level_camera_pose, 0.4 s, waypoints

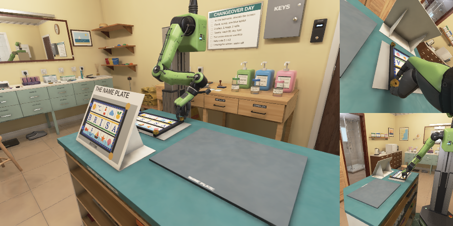R 53 331 908, -8 99 11, -89 -2 -46, 11, tips 17 29 124, 16 65 125, 7 45 63, -11 43 56. Base. Camera 367, -1 32 95, 100 3 0
R513583477492599511411498454011t500500500i500500500m500500500r500500500 B500500500

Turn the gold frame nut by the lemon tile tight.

R513582477492599511411498454014t500498500i500503500
